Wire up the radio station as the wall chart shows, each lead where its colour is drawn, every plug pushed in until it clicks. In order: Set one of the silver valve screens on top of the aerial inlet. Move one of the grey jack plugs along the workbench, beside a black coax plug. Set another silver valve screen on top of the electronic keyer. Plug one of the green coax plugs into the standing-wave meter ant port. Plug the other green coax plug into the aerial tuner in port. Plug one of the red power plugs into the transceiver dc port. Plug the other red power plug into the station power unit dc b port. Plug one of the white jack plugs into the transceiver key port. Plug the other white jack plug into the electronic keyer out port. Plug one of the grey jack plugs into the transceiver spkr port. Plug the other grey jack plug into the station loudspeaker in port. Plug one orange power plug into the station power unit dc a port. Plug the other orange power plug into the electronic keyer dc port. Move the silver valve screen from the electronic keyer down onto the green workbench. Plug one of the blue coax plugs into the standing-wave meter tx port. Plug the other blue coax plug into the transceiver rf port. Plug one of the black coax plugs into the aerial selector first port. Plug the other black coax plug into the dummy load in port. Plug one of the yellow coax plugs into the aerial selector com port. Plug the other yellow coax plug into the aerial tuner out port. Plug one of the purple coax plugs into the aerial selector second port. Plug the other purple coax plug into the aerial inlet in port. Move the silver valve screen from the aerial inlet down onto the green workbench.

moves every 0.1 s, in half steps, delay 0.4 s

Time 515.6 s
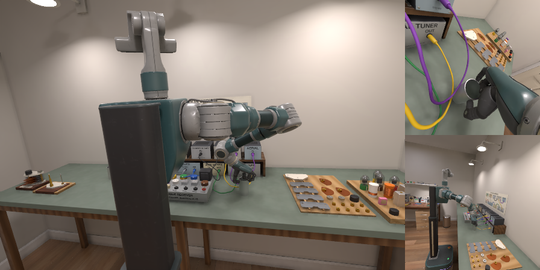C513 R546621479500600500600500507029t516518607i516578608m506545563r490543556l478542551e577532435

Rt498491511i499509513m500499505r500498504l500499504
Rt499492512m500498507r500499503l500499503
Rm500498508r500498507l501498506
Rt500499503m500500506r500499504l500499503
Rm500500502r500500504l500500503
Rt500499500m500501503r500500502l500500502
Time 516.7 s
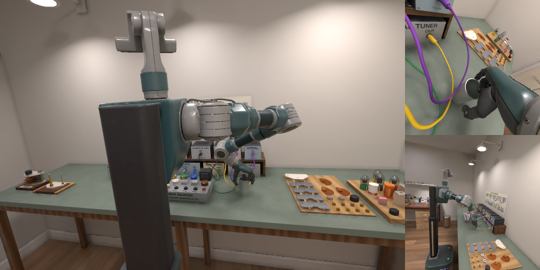C513 R546621479500600500600500507044t515507621i515589622m506543572r490541563l478540557e577532435

R497494497
R497484497m499500500
R499470497m499499499l500499501
R499460497m500499498
R497458497
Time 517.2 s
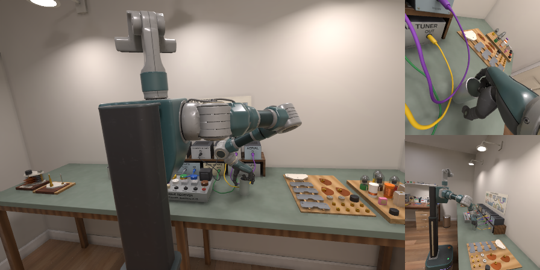C513 R546620479501600500600499507046t514505621i515589622m507544576r490540566l479540559e577531434

R496460499
R498468489
R500478477
R500486464e515492476
R501488462e512488479
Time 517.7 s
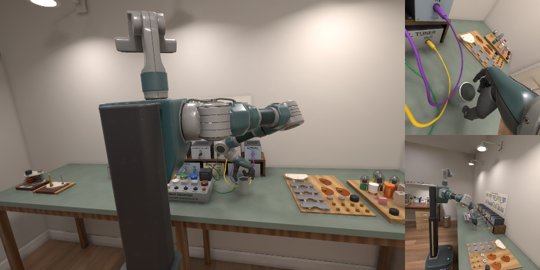C513 R546613479500600501600500507046t514505621i515589622m506543575r490540566l479539560e579529432

R499490466e512492479
R499492474
R497496484
hold
R499498497
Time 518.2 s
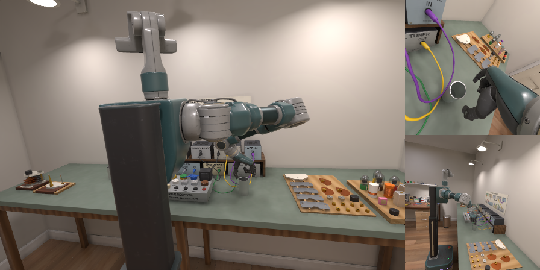C513 R547607472500600501600500507045t514505621i515589622m506543574r490540566l479539560e582525427

hold
hold
R500478500502500501500
R503450503506500500500
R510424508515500501500
R515412512521500501500
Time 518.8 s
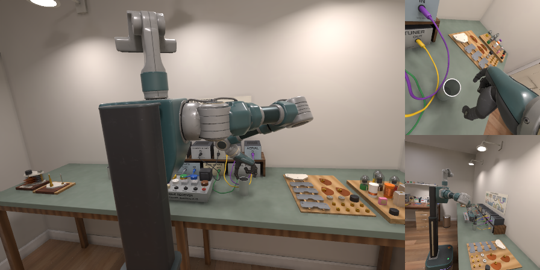C513 R547607470500600500600500507045t514505621i515589622m506543574r490540566l479539560e583525426

R520404516525500502500e521468440
R521404518527500503500t500500501i500500501e520472437
R521408520527500503500t501499502i500501502e517476440
R521414518525500500500
R516430514519500500500
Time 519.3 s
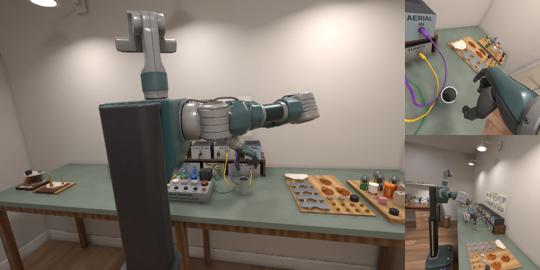C513 R549593472500600509600500507045t514505621i515589622m506543574r490540566l479539560e586521419

R511446510515500501500
R506466506
R501486503504500499500
hold
hold
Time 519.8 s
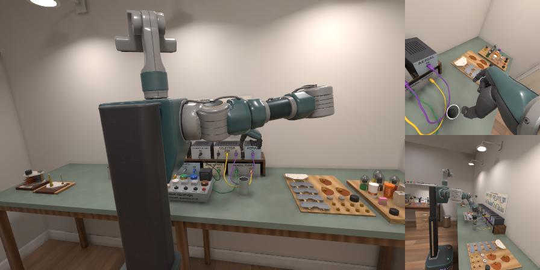C513 R555570478497595531600500507047t515504623i515590624m506543574r490540566l479539560e590515404

hold
hold
hold
hold
hold
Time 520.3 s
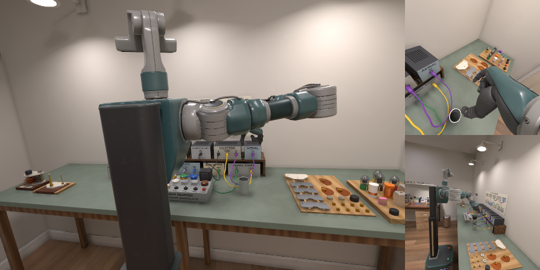C513 R556567479497594534600500507047t515504623i515590624m506543574r490540566l479539560e590515403

hold
hold
hold
hold
hold
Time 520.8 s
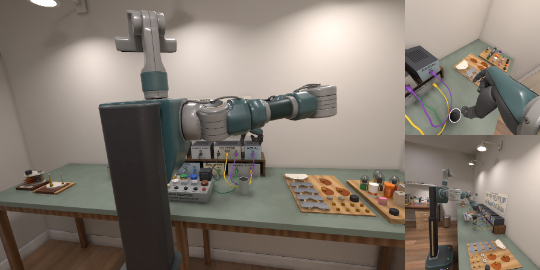C513 R556567479497594534600500507047t515504623i515590624m506543574r490540566l479539560e590515403

hold
hold
hold
hold
hold
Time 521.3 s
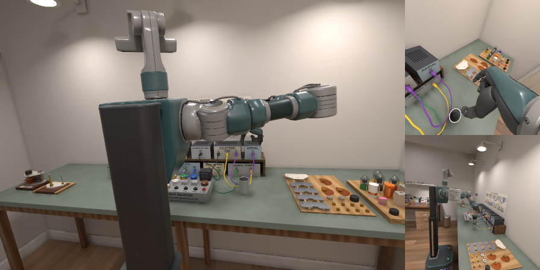C513 R556567479497594534600500507047t515504623i515590624m506543574r490540566l479539560e590515403

done
